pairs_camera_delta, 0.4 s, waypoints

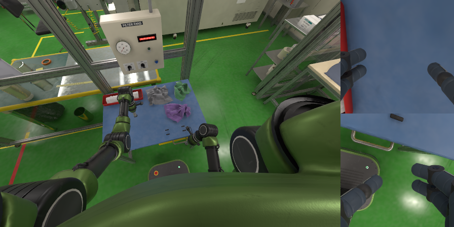R 150 176 817, 5 20 98, 81 -58 8, 36, tips 0 -27 145, 12 26 146, -12 26 147. L -288 -30 962, -8 19 98, 25 96 -16, 77, tips 0 48 146, 12 -46 146, -12 -47 147. Base. Camera 1734, -1 -47 -88

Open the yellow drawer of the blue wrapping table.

R: position x=-6 y=-1 z=-1 rotation rx=+0.0 ry=+0.3 rz=-0.2 grip=+1 thumb thumb_x=+0 thumb_y=-1 thumb_z=+0 index index_x=+0 index_y=+0 index_z=+0 middle middle_x=+0 middle_y=+0 middle_z=+0 | L: position x=-6 y=+1 z=+2 rotation rx=+0.0 ry=+0.4 rz=-0.2 grip=-1 thumb thumb_x=+0 thumb_y=+0 thumb_z=+0 index index_x=+0 index_y=+0 index_z=+0 middle middle_x=+0 middle_y=+0 middle_z=+0 | base forward=+0 left=+0 turn_left=+0.0
